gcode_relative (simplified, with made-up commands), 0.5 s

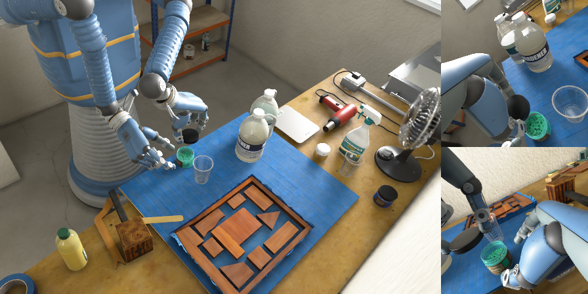R 723 -73 53, 51 63 -59, 81 -59 7, 50, tips 27 22 198, 27 127 200, 11 70 119, -18 65 106. L 748 4 153, 1 0 -100, -1 -100 0, 42, tips 26 -29 198, 26 -122 200, 11 -72 101, -18 -69 90. Camera 1426 -611 1090, -43 52 -74, 68 72 11

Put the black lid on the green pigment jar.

T1 G91 G1 X21.8 Y30.4 Z-9.0 A-0.5 B-0.4 C-0.5 S50.8
T1 M100 (thumb) 0.1 -1.3 0.0
T1 M100 (index) 0.2 0.6 0.0
T1 M100 (middle) 0.0 0.1 0.3
T1 M100 (ring) 0.0 -0.2 0.9
T2 G91 G1 X0.2 Y0.8 Z-0.5 A0.0 B0.0 C0.0 S26.4
